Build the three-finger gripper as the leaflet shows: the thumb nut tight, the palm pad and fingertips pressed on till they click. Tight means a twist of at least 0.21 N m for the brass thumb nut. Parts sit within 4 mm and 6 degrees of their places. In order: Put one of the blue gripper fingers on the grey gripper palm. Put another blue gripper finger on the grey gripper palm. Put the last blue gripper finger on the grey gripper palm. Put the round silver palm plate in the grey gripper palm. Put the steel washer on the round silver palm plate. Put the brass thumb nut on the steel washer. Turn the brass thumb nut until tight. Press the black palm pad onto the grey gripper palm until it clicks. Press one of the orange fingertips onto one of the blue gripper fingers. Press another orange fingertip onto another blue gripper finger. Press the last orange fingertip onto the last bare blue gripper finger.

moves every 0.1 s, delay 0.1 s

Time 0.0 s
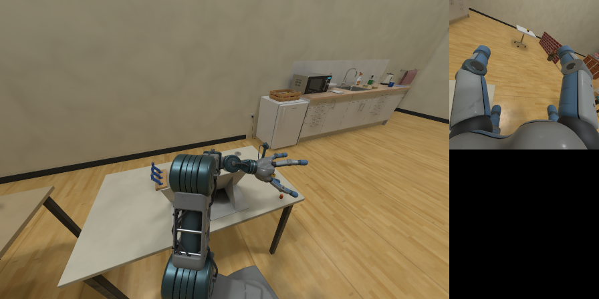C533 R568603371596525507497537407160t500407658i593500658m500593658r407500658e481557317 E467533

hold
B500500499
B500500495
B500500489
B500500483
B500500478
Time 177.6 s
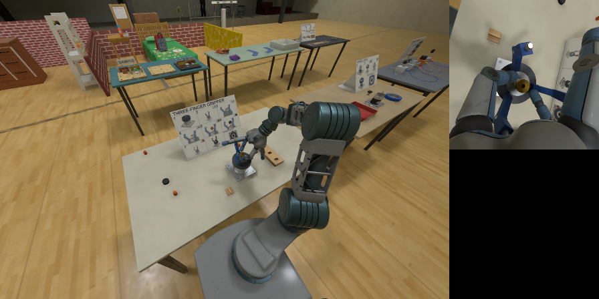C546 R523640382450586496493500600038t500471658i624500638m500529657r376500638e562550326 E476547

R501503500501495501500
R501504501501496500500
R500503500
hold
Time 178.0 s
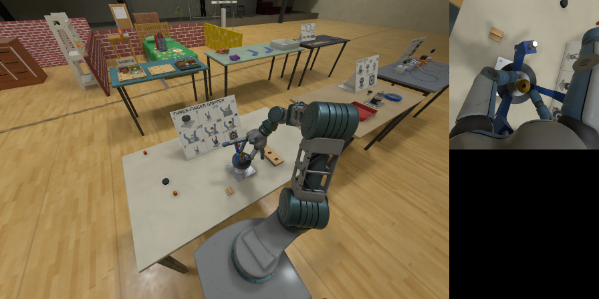C546 R523641382449586494488499599038t500471658i624500638m500529657r376500638e562551328 E476547

hold
Rt500505500m500496501
hold
Rt500506500m500496500
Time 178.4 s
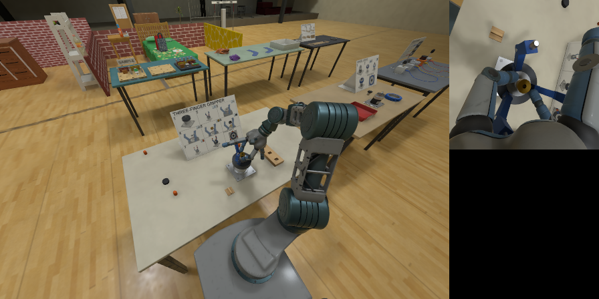C546 R523641382449586494488499599032t500475658i624500638m500526658r376500638e562551328 E476547

Rt500506500m500494500
Rt500505500m500494500
Rt500501500m500495500
Rt500502499m500498499
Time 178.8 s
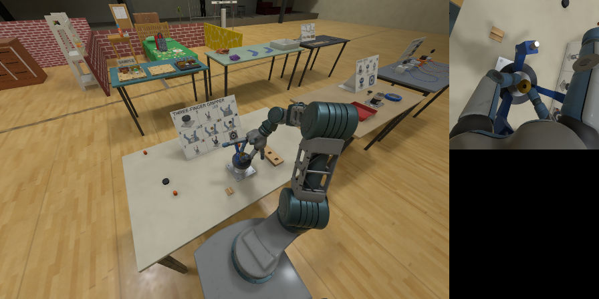C546 R523641382449586494488499599024t500478658i624500638m500522658r376500638e562551328 E476547

Rt500510495i497500503m500487493r502500502
Rt500519490i494500505m500476486r505500504
Rt500523487i493500506m500468480r507500506
Ri493500505r507500505
R500499501500501500500i493500505r507500505
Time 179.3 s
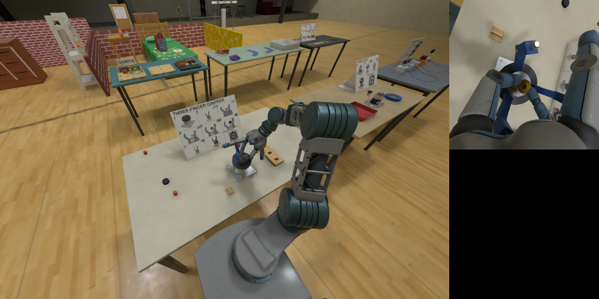C546 R523642382449586494488500599021t500480657i619500643m500520657r381500642e562551328 E476547

R500499500500502500500i493500505r507500505
R500499500500505500500i493500505r507500505
R500499500500507500500i493500505r507500504
R500499500500507500500i493500504r507500504
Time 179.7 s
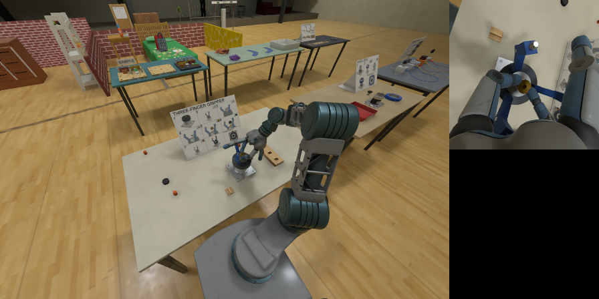C546 R523642382449586496492500600021t500480657i611500648m500520657r389500648e562550326 E476547

R500499500500507500500i493500504r506500504
R500499500500508500500i492500504
R500499500500508500500r504500503
Rt500521489i494500503r506500503
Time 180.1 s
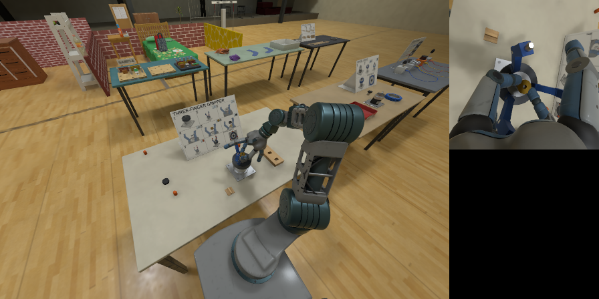C546 R523642381449586501502500600021t500481657i602500653m500521658r396500652e562549323 E476547

Rm500468479r507500503
hold
hold
hold
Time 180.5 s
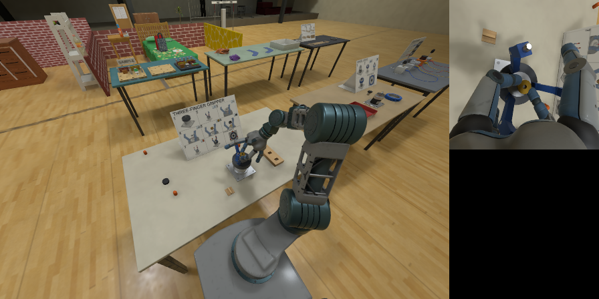C546 R523642381449586502504500600021t500481657i598500655m500521658r403500655e562549322 E476547

Rt500511495m500483491r500500501
Rt500501500m500501500r499500500
Rt500498500m500502500
Rt500496500m500504500
Rt500493499i508500496m500507499r492500496
Rt500492500i517500490r485500491
